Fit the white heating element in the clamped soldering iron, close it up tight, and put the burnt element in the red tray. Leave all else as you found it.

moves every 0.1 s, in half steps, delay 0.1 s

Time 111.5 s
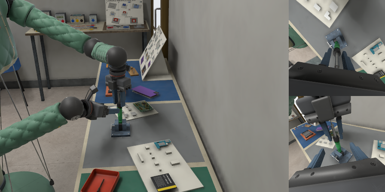C524 R463649554556537574580500440080e313668494 L471651565500600500583500444033e426620681

L498496502502480500500
hold
hold
L498496500500502500467
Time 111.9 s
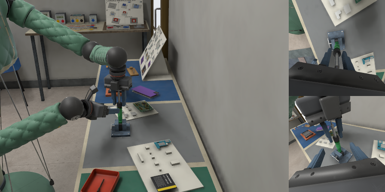C524 R463649554556537574580500440080e313668494 L471651565500600500595500469033e425623680

L498496500498508500500
L498496500498544500500
L498498502500582500500e516470502
L498498502500600498500
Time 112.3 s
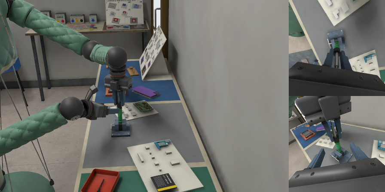C524 R463649554556537574580500440080e313668494 L471651565500600500590500455022e426621680

L498498502500602498500
L498498502500602500500
L498498502500604500500
L498498502500604500500e514470499
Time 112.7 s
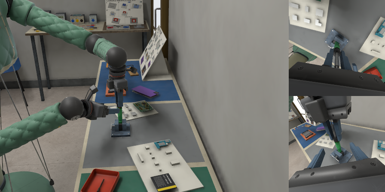C524 R463649554556537574580500440080e313668494 L471651565500600500542500409022e430612684

L498498502500602500500
L498498502500602500500
L498498502500602500500
L498498502500606500500
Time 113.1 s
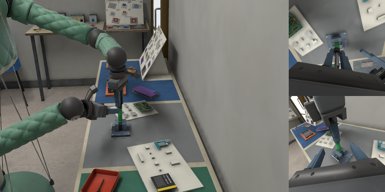C524 R463649554556537574580500440080e314668494 L471651565500600500466500406022e433605685

L498498502500604500500
L498498502500602500500e505480493
L496498502500602500500
L496498502500604500500
